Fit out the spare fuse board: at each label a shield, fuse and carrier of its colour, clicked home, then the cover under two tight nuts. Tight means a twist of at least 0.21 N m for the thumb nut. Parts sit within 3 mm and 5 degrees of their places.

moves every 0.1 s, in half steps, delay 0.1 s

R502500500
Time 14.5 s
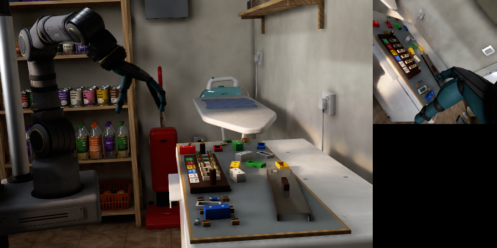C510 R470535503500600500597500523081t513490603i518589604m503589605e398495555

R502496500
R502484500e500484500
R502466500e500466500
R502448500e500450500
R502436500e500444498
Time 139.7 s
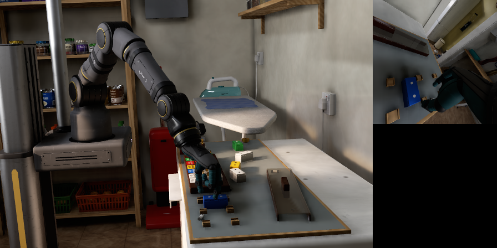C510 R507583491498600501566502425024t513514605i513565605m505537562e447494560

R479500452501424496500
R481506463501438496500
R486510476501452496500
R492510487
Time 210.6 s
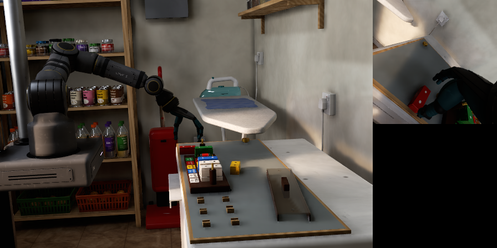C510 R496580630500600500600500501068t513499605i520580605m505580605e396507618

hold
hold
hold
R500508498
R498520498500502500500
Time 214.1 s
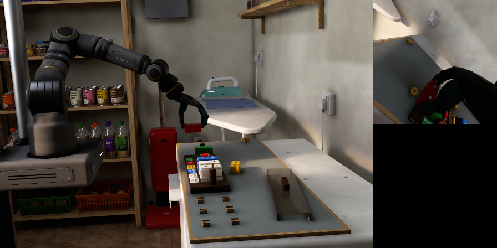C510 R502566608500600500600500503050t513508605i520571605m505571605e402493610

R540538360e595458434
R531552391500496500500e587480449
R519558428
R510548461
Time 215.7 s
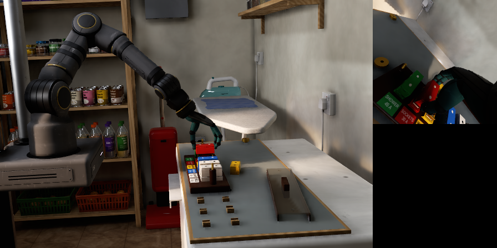C510 R510578581500600500600500506050t513508605i520571605m506571605e423486598

R500512498
R500512500
R500512500
R500512500
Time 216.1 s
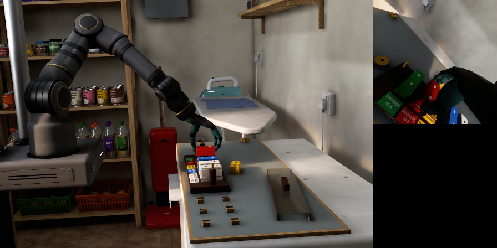C510 R510579581500600500600500506050t513508605i520571605m506571605e424487598

R500512498
R500512498
R500512498
hold
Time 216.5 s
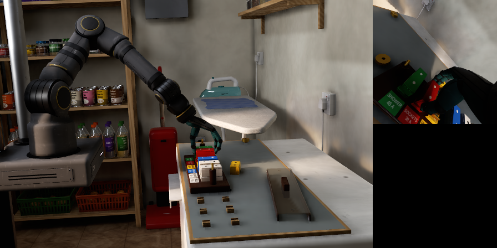C510 R509581581500600500600500506050t513508605i520571605m506571605e425488599

hold
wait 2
R502500498t501522497i499488499m499489498
Rt500507500i500496500m500496500
R502498498t500499500i500501500m500501500
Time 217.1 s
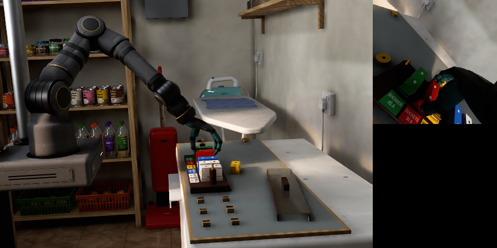C510 R509582581501600500600499506050t513508605i520571605m505571605e425489599

R500494498t500499500i500502500
R500478498t500499500i500502500m500502500
R503462496500496500500t500499500i500502500m500503500
R514458490500478500500t500494500i500505500m500506500
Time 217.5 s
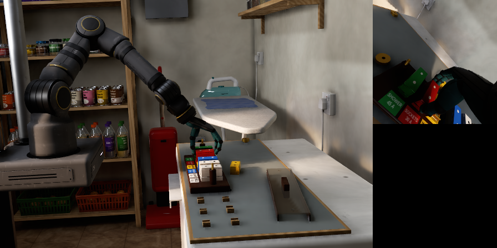C510 R510581581500600500600500506055t513505605i520573605m505573605e425488599

R529466482500456500500t500491499i500508500m500508500
R545480472500434500500t500494500i500506500m500505500
R554490468500418500500
R558496464500410500500
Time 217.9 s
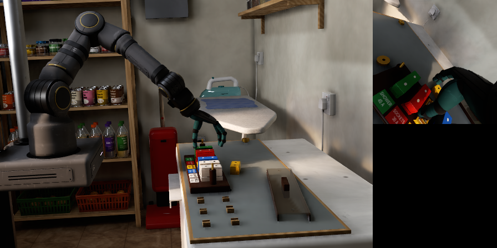C510 R513576579500600500597500524069t513498604i520580606m506580605e428486594

R558500464502408500500t500501500e603552449
R558502464502406500500e604564443
R556508464502406500500e601576435
R552516465502410500500e594582427
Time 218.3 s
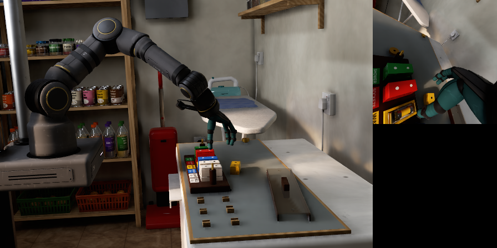C510 R522575574500600499574500568069t513499605i520580606m505580605e443493587

R545522469502416500500e583586424
R532526477502430500500
R519526485500446500500
R509518493500466500500
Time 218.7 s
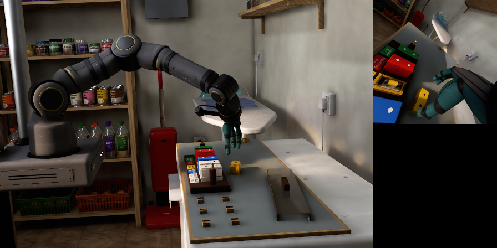C510 R530578569500600500534500594068t513499605i520580606m506580605e457506575

R503510496
hold
hold
hold
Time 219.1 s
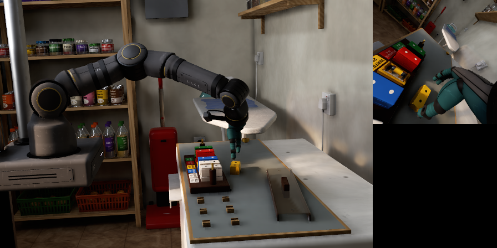C510 R531581568500600500519500598068t513499605i520580606m506580605e461511571

hold
hold
R500498500
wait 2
R500518500
R500536500
R500552500
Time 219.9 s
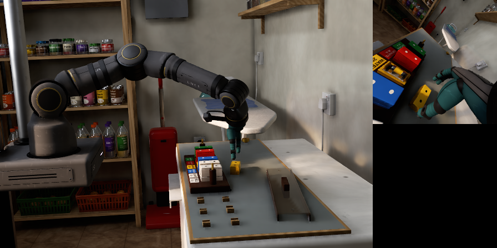C510 R531582568500600500519500598068t513499605i520580606m506580605e461511571

R500554500500502498500
R500540500
hold
R498506498500500500500
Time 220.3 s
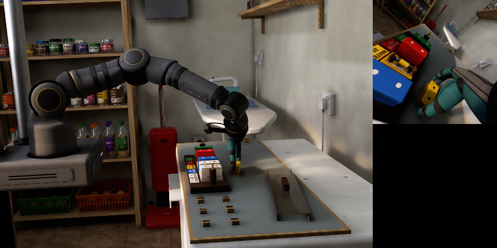C510 R531590569500600500520500598068t513499605i520580606m506580605e462514571

hold
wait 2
R500500500t500505500i500495500m500495500
Rt500511500i500490500m500489500
Rt500512500i500489500m500488500
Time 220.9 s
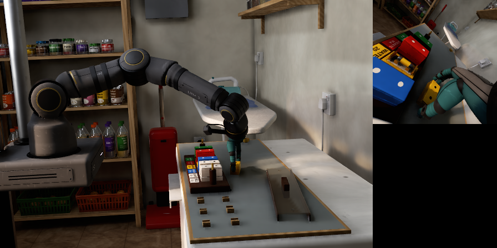C510 R531590568500600500520500598067t513499605i520579606m505579605e462515571

Rt500502500i500499500m500499500
Rt500511500i499496500m500496499
Rt501523497i499491500m500490498
Rt502531494i499486499m499485497
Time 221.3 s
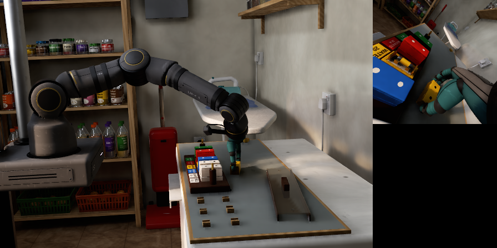C510 R531590569500600500520500598052t513507605i520572606m506572605e462515571

Ri499486499
R500496500t502530493i499483498m499483496
R500494500
R500486500500502500500
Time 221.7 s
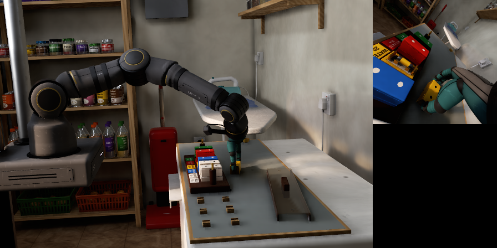C510 R531590569500600500520500598050t513509605i520572606m505572605e462515571

R500476498500508500500
R498462498500524500500e485468520
R496448499500544500500e471446534
R488438500500564500500e454426550
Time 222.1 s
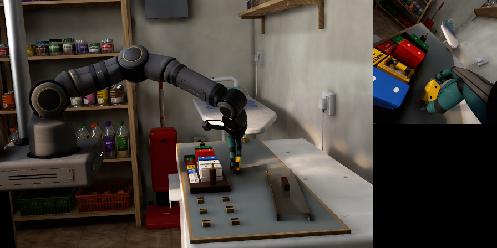C510 R531586569500600500527500596050t513509605i520571606m505572605e461512572

R480430501500576500500e437412557
R465434503500584500500e422408561
R449444504500588500500e408410561
R436462506500590500500e396416557
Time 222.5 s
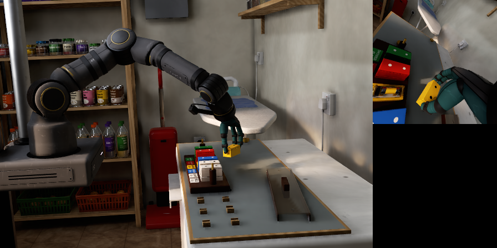C510 R528576569500600500563500577050t513509605i520571606m505571605e452500580

R424482505500590500500e393428550
R424500505500588500500e398444545
R427516503500584500500e409460541
R443524503500572502500e432478534
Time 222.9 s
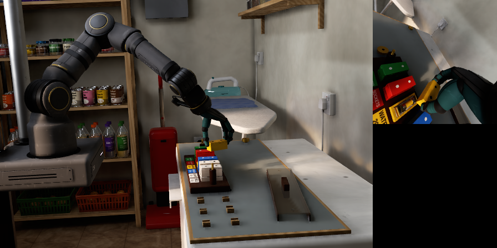C510 R516573570501600500593499538050t513509605i520571606m505571605e436487589

R461528502500556502500e457494530
R480522499500538502500
R492514499
hold
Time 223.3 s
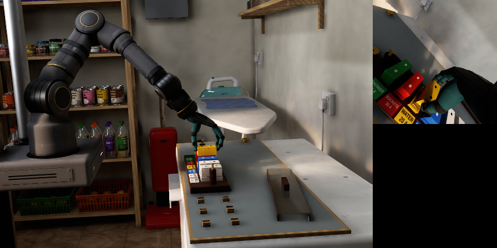C510 R510577571500600500600500508050t513509605i520571606m505571605e427485594

hold
hold
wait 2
R500502500500496500500
R500506500
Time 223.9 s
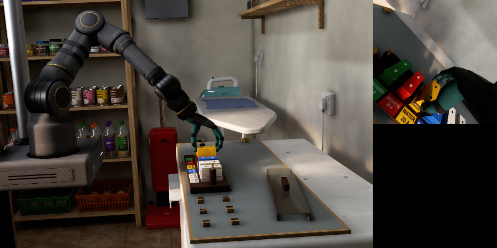C510 R510577571500600500600500506050t513509605i520571606m505571605e427485594

R500508500500496500500
R500510498
R500512498
R500512498
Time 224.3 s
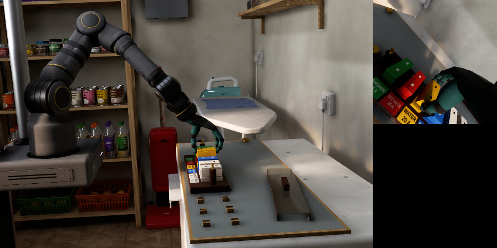C510 R510578571500600500600500508050t513509605i520571606m505571605e427486594

R500512498t501530493
R500512500
R500512500
R500514500
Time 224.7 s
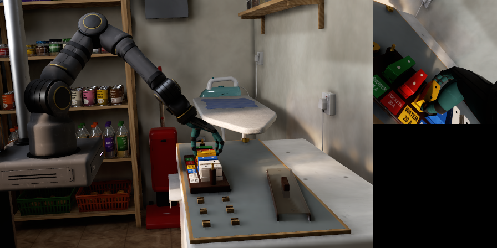C510 R510580571500600500600500508050t512509605i520571606m505572605e428487595

R500514498
hold
R500506498
hold
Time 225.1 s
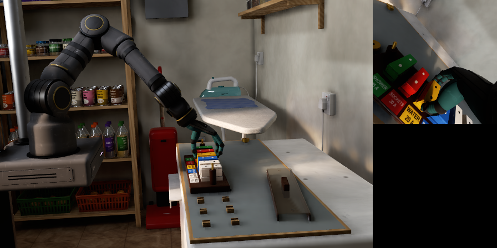C510 R510582571500600500600500508050t512509605i520571605m505571605e429488596

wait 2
R500502500t501515498i500492499m500492499
R500500500t500499500i500499500m500499500
Ri500501500m500501500
R500494500t500499500i500502500m500502500
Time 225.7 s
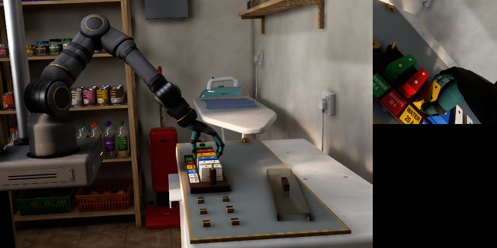C510 R510582571500600500600500508052t512507604i520572605m505572605e430488596

R500480498t500499500i500502500m500502500
R503464494t500498500i500503500m500502500
R515450480500502500500t501490499i500508500m500508500
R535448459500504500500t501492500m500507500
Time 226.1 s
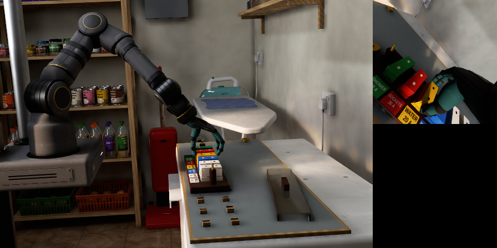C510 R510579570500600500600500508057t512505604i520575605m505575605e428486595

R562460429500506500500t501494500i500504500m500504500
R584476402500508500500t500499500i500499500e577538475
R599492384500510500500e598556469
R604498376500512500500t500501500i500499500e604566457
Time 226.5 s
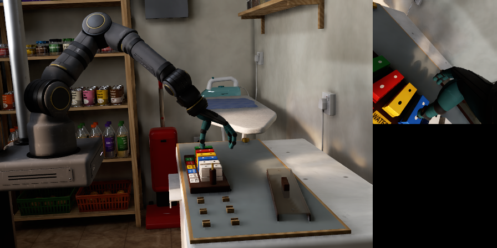C510 R520573560500600500600500504069t512498604i520580605m505580605e433487591

R606500375500512498500e602570441
R604500374500512498500e596574428
R604502374500512498500
R604502376500512498500
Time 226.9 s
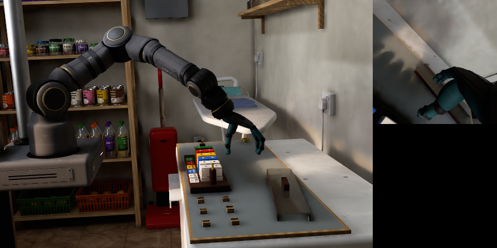C510 R537573540499600500600501498068t512499604i520579605m505580605e450498583

R601508380500512498500
R594516389500510498500
R574526414500508498500
R552532441501506496500
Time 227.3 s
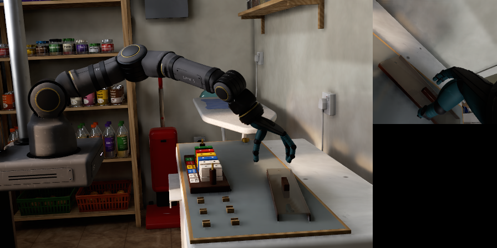C510 R552574521499600500600501491068t512499604i520579605m505580605e462511566

R529526468
hold
hold
hold
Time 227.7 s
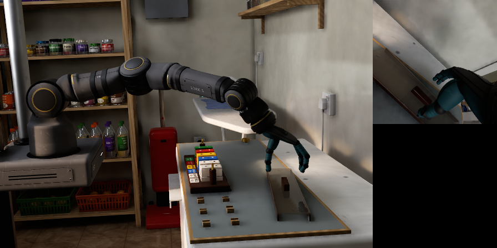C510 R557578515500600500599500489068t512499604i520579605m505580605e465520555

hold
R500500500t500504500i500498500m500497500
R500502500t500510500i500492500m500491500
Rt500513500i500488500m500488500
R500506500t500513500i500489500m500488500
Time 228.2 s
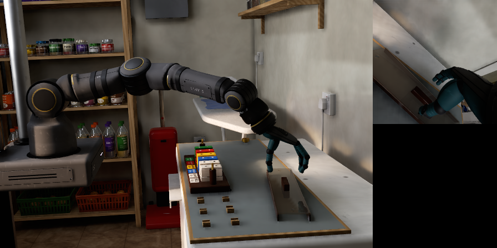C510 R557578515500600500599500489058t513504604i520575605m505575605e465520555

R500518500t500512500i500489500m500488500
R500532500t500511500i500489500m500489500
R500544498t500505499i500496499m500497499
R500548498t500499500i500498500m500499500
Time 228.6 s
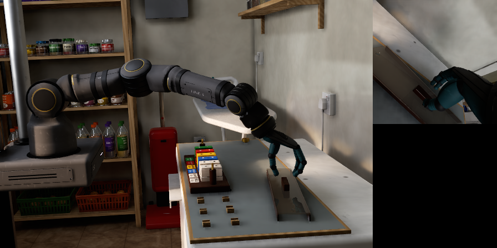C510 R558581516501600500599500489030t513518604i520561606m505561605e465521555

R498536498t500502500i500497500m500497500
Rt501508499i500495499m500495499
Rt500501500i500498500m500499500
R500502502t500503500i500498500m500499500
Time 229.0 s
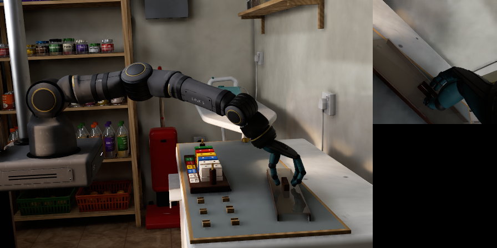C510 R557587515500600500599500489023t513522604i520558605m505558604e465524554

Rt501511497i499494499m500494499
Rt500502500i500499500m500499500
Rt501511498i500495499m500495499
Rt499493502i501504501m500503501
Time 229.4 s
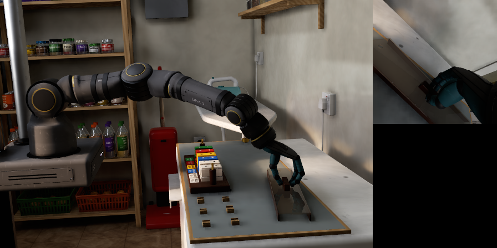C510 R557587516500600500599500489016t513527603i519555605m505555604e465524555

Rt499499501i500498501m500497501
Rt499494501i500498501
Ri500495500m500496500
Ri500494500m500495500
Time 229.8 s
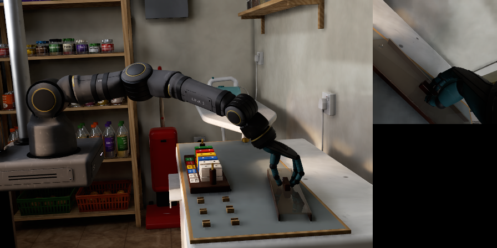C510 R558587516500600500599500489017t513524604i520553606m505553605e465524555

R500498498i500499500m500497500
R500494498t501505499i500498499m500499499
R498490498t501511498i499496498m500498498
R498480500t502514496i499494497m500496497
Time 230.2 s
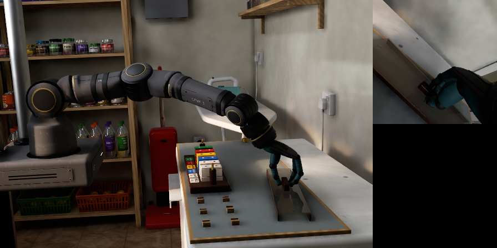C510 R558587515500600500599500489014t513524604i520551605m505551605e465524554

R498468502i499495498e501490508
R497448504500498500500t501510497i499494498m500495498
R491432509500496500500
R478418523500494500500
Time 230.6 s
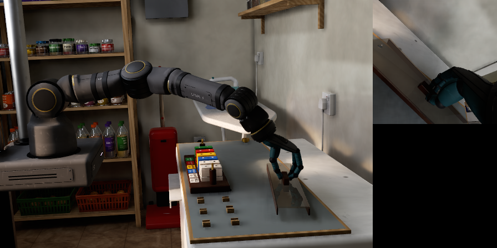C510 R557582516500600500599500490010t513528603i520550605m505550604e465522555

R464416537500494500500
R447426557500494500500
R433444569500494502500e460420589
R423464579500494502500e449424593
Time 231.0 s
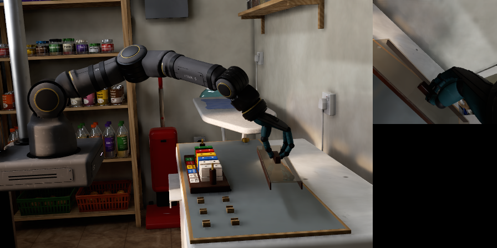C510 R552569522501600500600499493010t513527604i520550605m505550604e462512563

R418478583500492502500e442432588
R418490587
R416496586500492502500
R416500586500492502500
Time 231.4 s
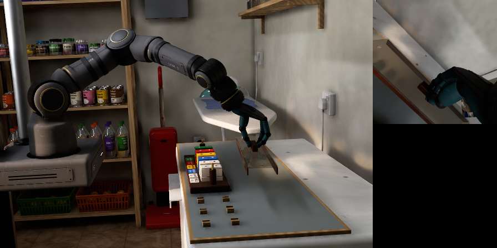C510 R539566535501600500600499497010t513527604i520550605m505550604e454500577

R416500586500492502500
R416500586e420448548
R418502587502494502500e419454542
R418506583500494502500e420458534
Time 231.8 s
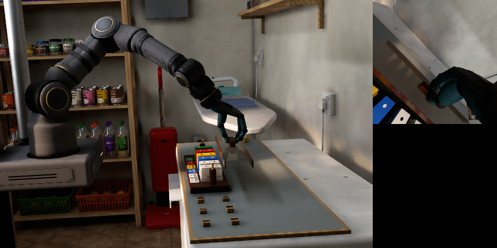C510 R526566549501600500600499501010t513527604i520550605m505550604e441490586

R426510576500492502500e425464525
R435516567e437470517
R447520553e454480511
R464524537502496500500e473490506
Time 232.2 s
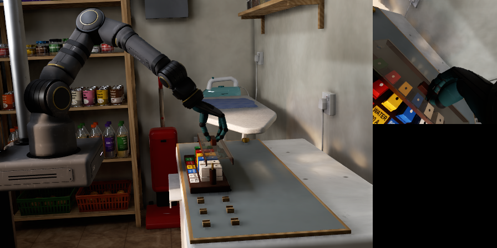C510 R514567561501600500600499504010t513527604i520550605m505550604e429484591

R479522521e489496504
Re498500502
hold
R498502500500500502500t500511497m500496499
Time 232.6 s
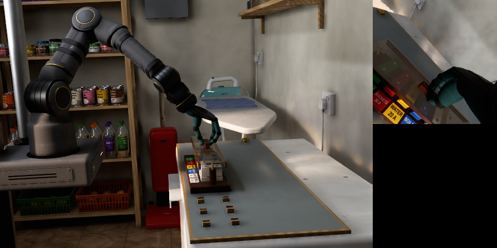C510 R510571565501600500600499505010t513527604i520550605m505550604e426482592

hold
R500498498
hold
Rm499494498
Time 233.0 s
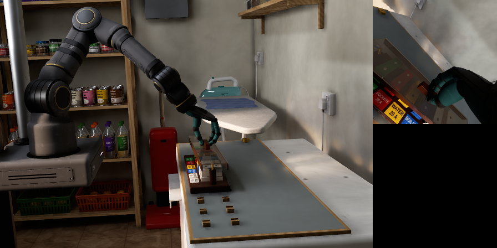C510 R510571565500600500600500505010t512528604i520550605m505550605e426483592

hold
R502500498500502500500
R502500498498504500500
R504502499498506502500
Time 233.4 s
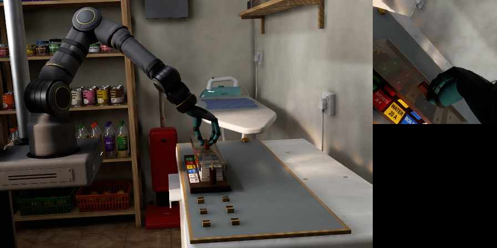C510 R510571565500600500600500505010t512528604i520550605m505550605e426483592

R504500499496506501500
R502500498
R502500498
R500504498
